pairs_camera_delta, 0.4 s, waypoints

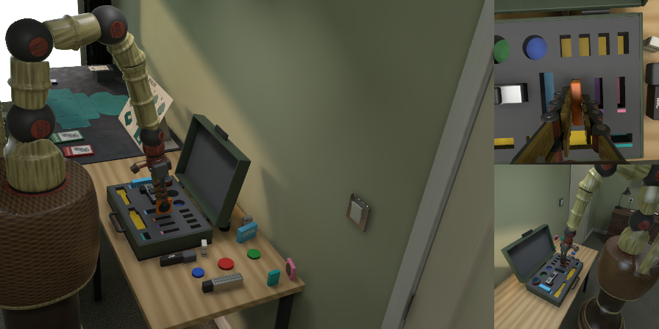R -308 130 1895, 6 83 55, 47 46 -75, 12. Base. Camera 1209, 10 -87 -48

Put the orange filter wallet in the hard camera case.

position x=-3 y=+13 z=+8 rotation rx=+0.3 ry=-0.7 rz=+0.1 grip=-5 | base forward=+0 left=+0 turn_left=+0.0
